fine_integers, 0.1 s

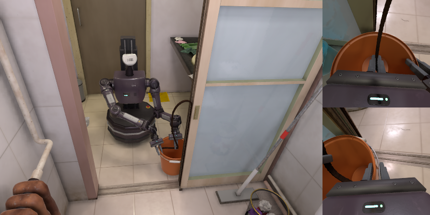R 600 236 242, 65 29 -70, 28 -95 -14, 20. L 591 370 285, 58 2 -82, 1 -100 -1, 4. Camera 1818 22 1556, -82 13 -56, 13 99 4
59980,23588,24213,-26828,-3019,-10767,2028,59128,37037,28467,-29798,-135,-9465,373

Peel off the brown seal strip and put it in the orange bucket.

60050,23606,24194,-26859,-2924,-10786,1464,58751,37120,24692,-30219,272,-8264,11
